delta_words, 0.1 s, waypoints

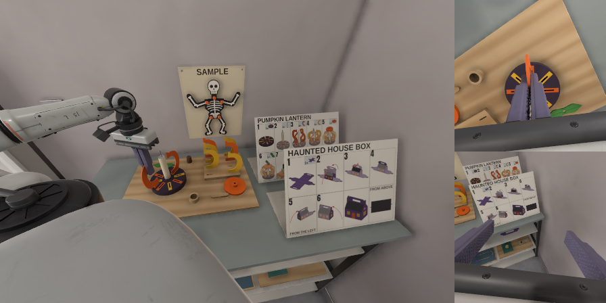R 416 24 -185, 20 57 80, 94 12 -32, 128. L -292 389 418, 1 100 -1, -97 1 25, 4. Base. Head 47 36. Camera 536, 0 58 81, 100 0 0

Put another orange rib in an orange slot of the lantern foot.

R near 1 L right 6 down 16 away 19 cw 5 close 4 B500500500 E497500
